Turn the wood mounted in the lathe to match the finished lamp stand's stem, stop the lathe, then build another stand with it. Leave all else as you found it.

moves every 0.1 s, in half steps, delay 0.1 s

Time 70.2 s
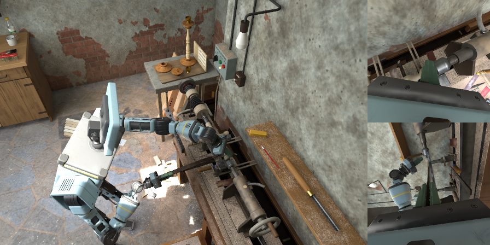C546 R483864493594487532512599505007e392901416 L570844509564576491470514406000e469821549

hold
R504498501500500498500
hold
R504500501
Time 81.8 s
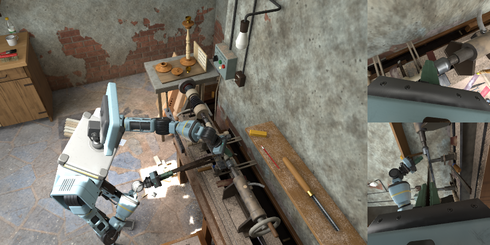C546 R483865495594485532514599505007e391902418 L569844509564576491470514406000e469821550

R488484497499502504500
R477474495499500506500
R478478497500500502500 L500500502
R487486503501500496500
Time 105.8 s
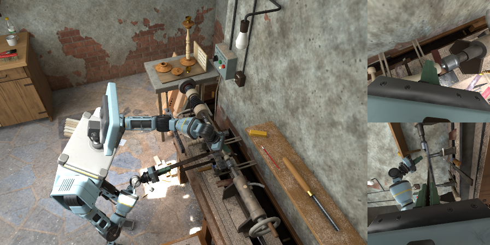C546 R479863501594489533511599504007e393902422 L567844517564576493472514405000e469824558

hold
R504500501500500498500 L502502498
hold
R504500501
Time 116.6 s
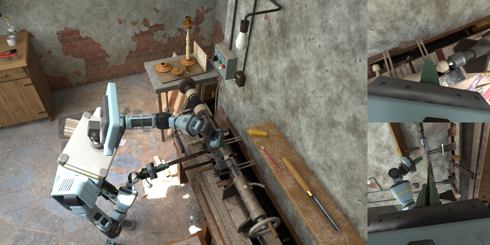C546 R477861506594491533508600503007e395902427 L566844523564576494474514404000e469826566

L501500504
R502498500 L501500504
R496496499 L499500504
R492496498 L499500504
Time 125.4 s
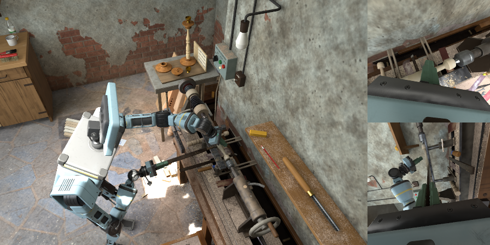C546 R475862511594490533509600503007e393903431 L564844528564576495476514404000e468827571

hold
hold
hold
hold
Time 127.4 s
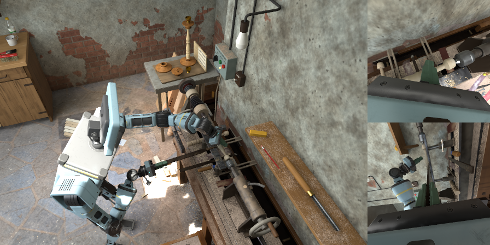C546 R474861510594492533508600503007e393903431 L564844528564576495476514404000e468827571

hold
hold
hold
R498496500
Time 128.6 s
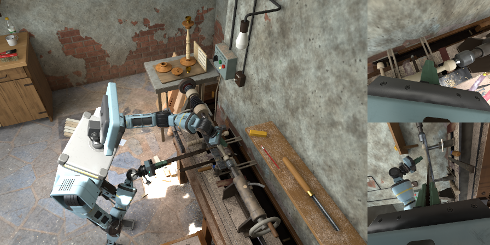C546 R474861510594493533507600502007e393903431 L564844528564576495476514404000e468827571

hold
hold
hold
hold
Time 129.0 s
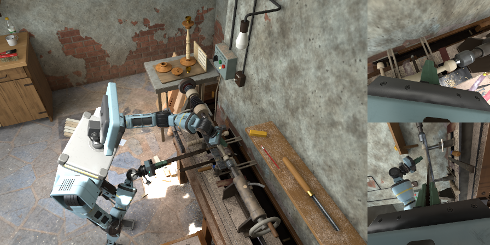C546 R474861510594493533507600502007e393903431 L564844528564576495476514404000e468827571

hold
hold
hold
hold
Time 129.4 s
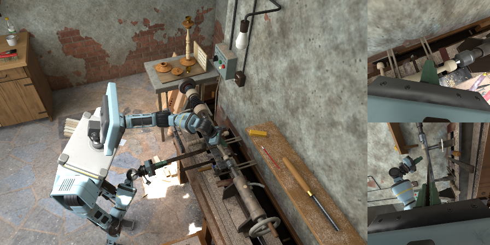C546 R474861510594493533507600502007e393903431 L564844528564576495476514404000e468827571

hold
hold
hold
hold
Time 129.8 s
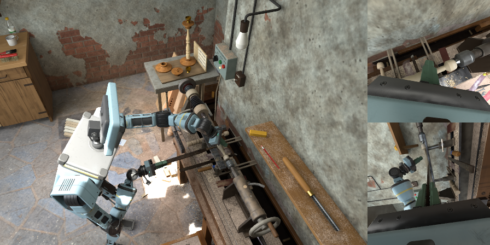C546 R474861510594493533507600502007e393903431 L564844528564576495476514404000e468827571

hold
hold
hold
hold
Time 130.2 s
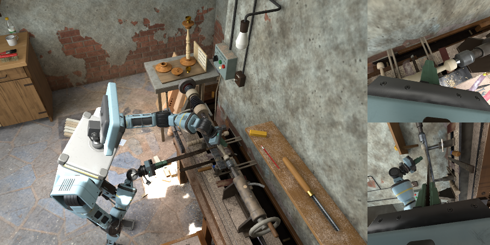C546 R474861510594493533507600502007e393903431 L564844528564576495476514404000e468827571

hold
hold
hold
hold
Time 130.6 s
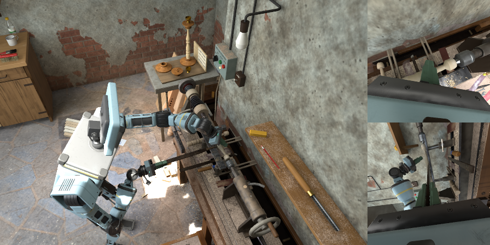C546 R474861510594493533507600502007e393903431 L564844528564576495476514404000e468827571

hold
hold
hold
hold
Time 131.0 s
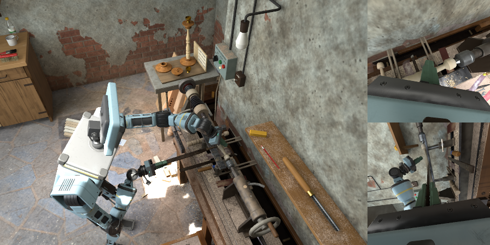C546 R474861510594493533507600502007e393903431 L564844528564576495476514404000e468827571

hold
hold
hold
hold
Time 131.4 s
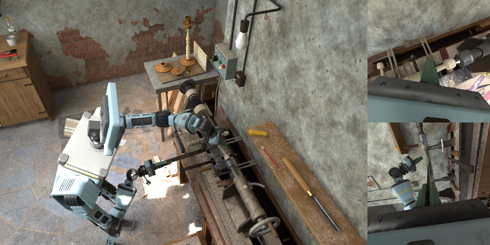C546 R474861510594493533507600502007e393903431 L564844528564576495476514404000e468827571

hold
hold
hold
hold
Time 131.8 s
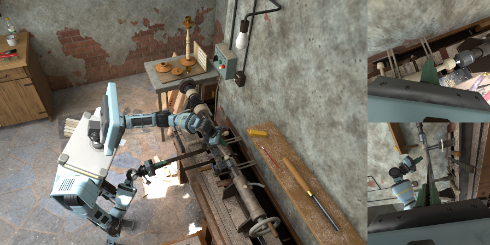C546 R474861510594493533507600502007e393903431 L564844528564576495476514404000e468827571

hold
hold
hold
hold
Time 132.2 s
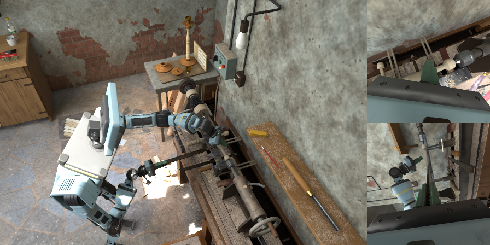C546 R474861510594493533507600502007e393903431 L564844528564576495476514404000e468827571

hold
hold
hold
hold
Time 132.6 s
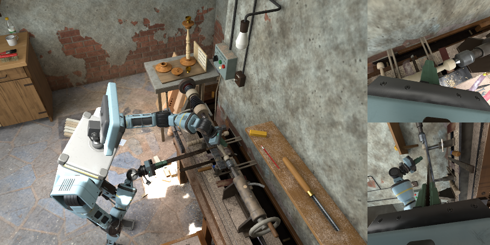C546 R474861510594493533507600502007e393903431 L564844528564576495476514404000e468827571

hold
hold
hold
R500496500503500495500
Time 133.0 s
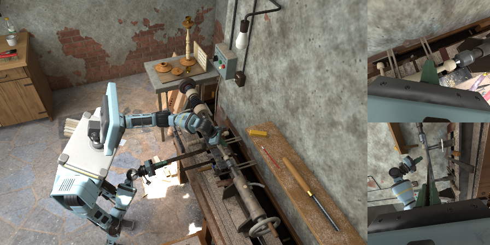C546 R474861510594493533507600502007e393903431 L564844528564576495476514404000e468827571

R498496500504500493500
R499496496502498492500
R499496494501494494500
R500494498
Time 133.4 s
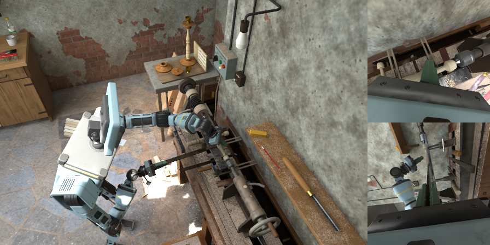C546 R474861510593491534509600503007e393903429 L564844528564576495476514404000e468827571

R499494506
R498496508
R499498504
R502500500500500498500
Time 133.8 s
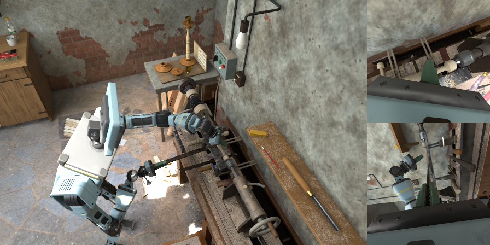C546 R474861511593491535509600503007e393903430 L564844528564576495476514404000e468827571

R504500501
R506500501
R508500502
R504498501502500498500
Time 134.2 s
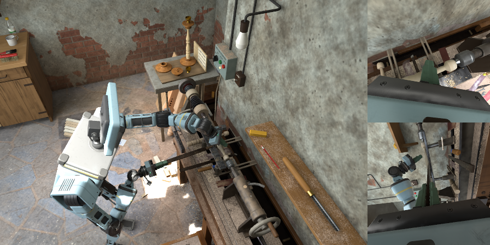C546 R475862511593491536508600503007e394903430 L564844528564576495476514404000e468827571

R502496500
hold
hold
hold
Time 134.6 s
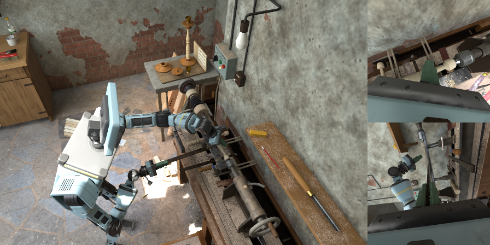C546 R475861511593491536508600503007e394902430 L564844528564576495476514404000e468827571

hold
hold
L498498500
hold
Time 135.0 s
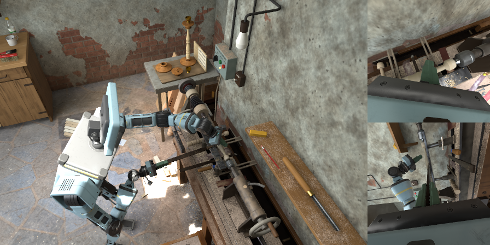C546 R475861511593491536508600503007e394902430 L564844528564576495476514404000e468827571

hold
hold
hold
hold
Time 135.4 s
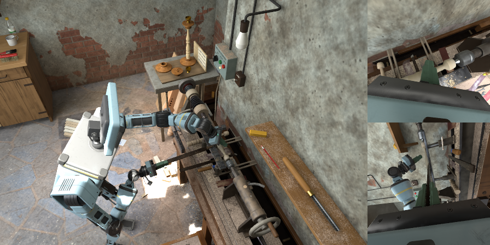C546 R475861511593491536508600503007e394902430 L564844528564576495476514404000e468827571

hold
hold
R500500500
hold
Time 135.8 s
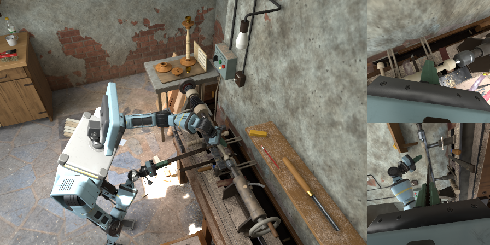C546 R475861511593491536508600503007e394902430 L564844528564576495476514404000e468827571

hold
R502498500
hold
R504498499
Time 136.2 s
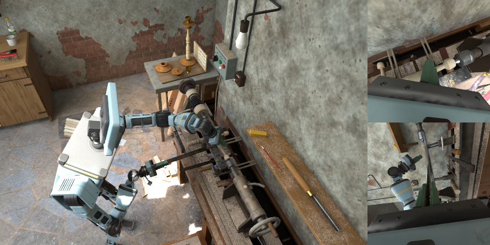C546 R475862511593491535508600504007e393903430 L564844528564576495476514404000e468827571

hold
hold
hold
hold
